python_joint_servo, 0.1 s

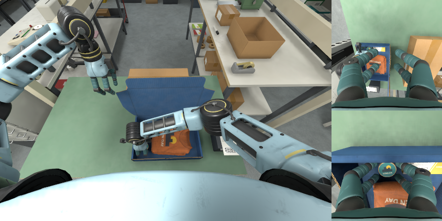R joints 58 -10 -111 76 -119 71 -85, 280 123 26, 0 0 -100, 100 4 0, 36, tips 19 -26 131, 19 26 131, -19 26 131, -19 -26 131. L joints 73 53 -64 107 -93 108 54, 446 230 321, -8 0 -100, 100 4 -8, 34, tips 19 25 131, 19 -25 131, -19 -25 131, -19 25 131. Torso joints 820. Base. Head 0 60. Camera 121 2 703, 50 0 -87, 0 -100 0
right.servo_j([1.017, -0.178, -1.932, 1.335, -2.074, 1.238, -1.476])
right.gripper.move(0.036)
right.move_thumb(0.019, -0.026, 0.131)
right.move_index(0.019, 0.026, 0.131)
right.move_middle(-0.019, 0.026, 0.131)
right.move_ring(-0.019, -0.026, 0.131)
left.servo_j([1.281, 0.919, -1.115, 1.859, -1.616, 1.882, 0.939])
left.gripper.move(0.034)
left.move_thumb(0.019, 0.025, 0.131)
left.move_index(0.019, -0.025, 0.131)
left.move_middle(-0.019, -0.025, 0.131)
left.move_ring(-0.019, 0.025, 0.131)
torso.move(0.820)
base.move(0.000, 0.000, 0.000)
head.move(0.000, 1.050)

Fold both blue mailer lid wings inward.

right.servo_j([1.024, -0.178, -1.932, 1.343, -2.068, 1.242, -1.472])
left.servo_j([1.252, 0.929, -1.133, 1.868, -1.641, 1.845, 0.933])
left.move_index(0.019, -0.025, 0.132)
left.move_ring(-0.019, 0.025, 0.132)
torso.move(0.836)
head.move(-0.002, 1.049)
